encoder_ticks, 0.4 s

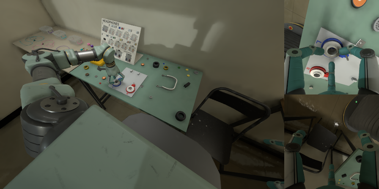R joints 95 81 -85 135 -123 119 103, 314 -367 196, 0 0 -100, 0 100 0, 142, tips 0 -82 147, 71 41 147, -71 41 147. L joints 52 77 -64 102 -129 96 56, 397 481 40, 0 0 -100, 49 87 0, 42, tips 0 29 133, 25 -14 132, -25 -14 132. Torso joints 362. Base. Head 33 55. Camera 84 39 585, 47 31 -82, 54 -84 0
3127,2972,1086,3581,650,3406,3225,142,0,-82,147,71,41,147,-71,41,147,2638,2925,1316,3213,575,3140,2687,42,0,29,133,25,-14,132,-25,-14,132,362,0,0,2048,2421,2679

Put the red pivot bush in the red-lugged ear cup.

3127,2972,1086,3582,651,3406,3226,142,0,-82,147,71,41,147,-71,41,147,2667,3032,1337,3208,637,3174,2591,42,0,29,133,25,-14,132,-25,-14,132,362,0,0,2048,2421,2679
